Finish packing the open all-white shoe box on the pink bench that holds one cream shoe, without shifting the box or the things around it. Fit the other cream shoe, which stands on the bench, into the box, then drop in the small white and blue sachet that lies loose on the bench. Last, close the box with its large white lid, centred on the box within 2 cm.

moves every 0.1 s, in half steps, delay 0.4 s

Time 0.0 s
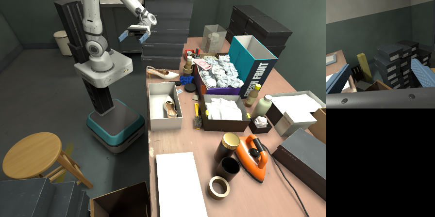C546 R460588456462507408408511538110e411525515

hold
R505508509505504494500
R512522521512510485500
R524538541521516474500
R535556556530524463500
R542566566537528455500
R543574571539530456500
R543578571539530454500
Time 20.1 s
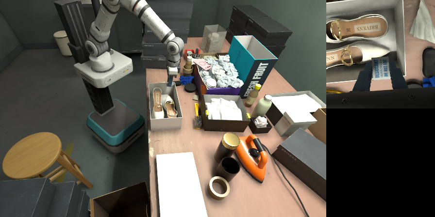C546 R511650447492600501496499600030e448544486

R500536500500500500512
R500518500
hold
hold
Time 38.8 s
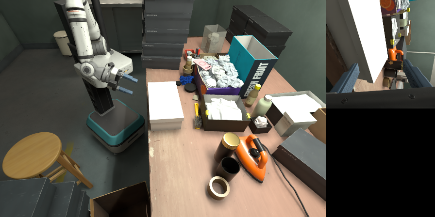C546 R466633421590542490542409495080e403531478

hold
hold
hold
hold
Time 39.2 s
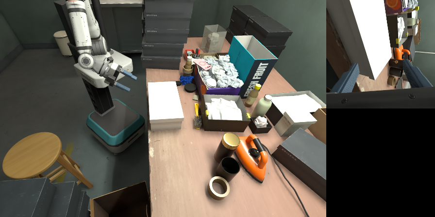C546 R465630421586550490550413494080e402529484

hold
hold
hold
hold
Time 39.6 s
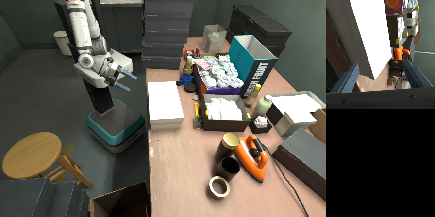C546 R465630421586550490549413494080e402529484

hold
hold
hold
hold
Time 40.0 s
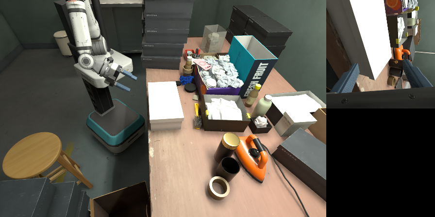C546 R465630421586550490549413494080e402529484

done
